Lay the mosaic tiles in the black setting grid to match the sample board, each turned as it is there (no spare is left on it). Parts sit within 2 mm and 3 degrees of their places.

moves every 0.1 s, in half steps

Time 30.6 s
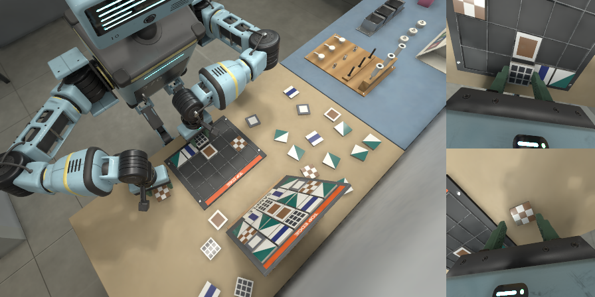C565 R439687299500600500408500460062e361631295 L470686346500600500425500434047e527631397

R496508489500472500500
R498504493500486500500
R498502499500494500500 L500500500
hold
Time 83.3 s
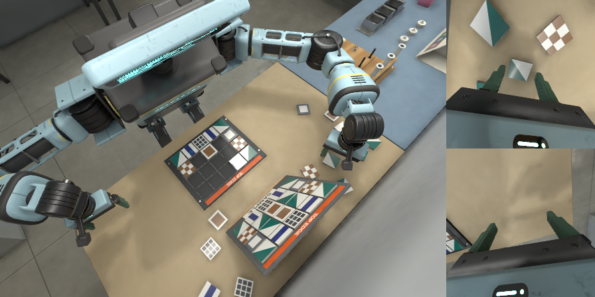C565 R405675276500600500418500443105e331637291 L586690326500600500416500554062e577639402

L503520499500506500500
L502518501
L500512500
L500506500
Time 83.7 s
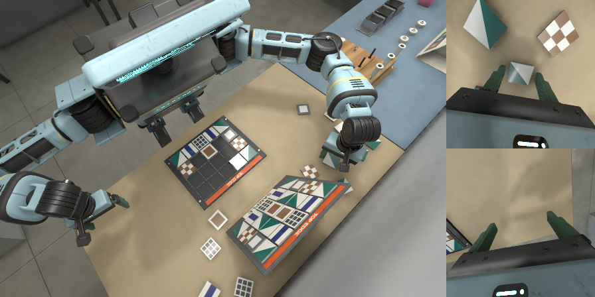C565 R405675276500600500418500443105e331637291 L587694326500600500417500556062e577640402

L500504500500500500478
hold
hold
hold
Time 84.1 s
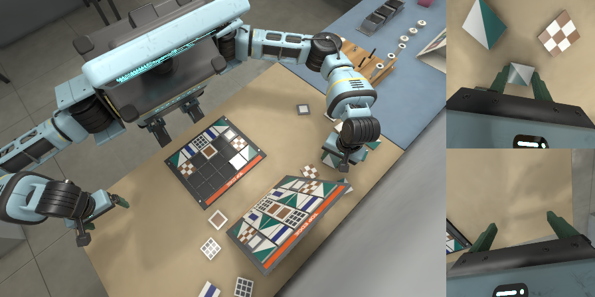C565 R405675276500600500418500443105e331637291 L587694326500600500417500556047e577641402

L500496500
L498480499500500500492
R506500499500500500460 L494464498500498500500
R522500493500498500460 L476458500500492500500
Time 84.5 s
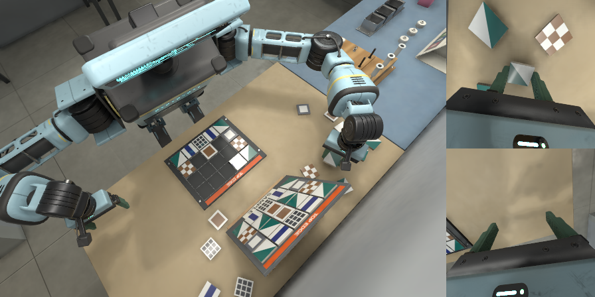C565 R406675276500600500418500443093e331637290 L585689326500600500417500555047e577639402

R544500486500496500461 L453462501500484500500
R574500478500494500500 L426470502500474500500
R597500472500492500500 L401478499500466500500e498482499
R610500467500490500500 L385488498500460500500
